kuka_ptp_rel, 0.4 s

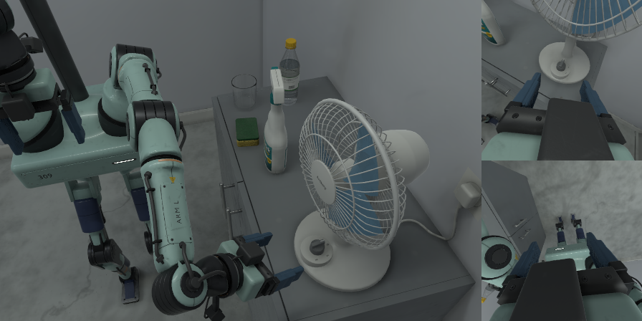R joints -44 19 3 89 -19 84 50, 295 38 327, 0 0 -100, 0 -100 0, 94. L joints 1 67 -5 38 -70 98 120, 503 399 121, -33 80 -50, 93 38 0, 80. Torso joints 328. Camera 833 274 747, -68 13 -72, 23 97 -4

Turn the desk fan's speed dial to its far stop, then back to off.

L: PTP_REL {A1 -0.52, A2 -0.45, A3 -0.08, A4 0.82, A5 0.04, A6 -0.10, A7 0.26}
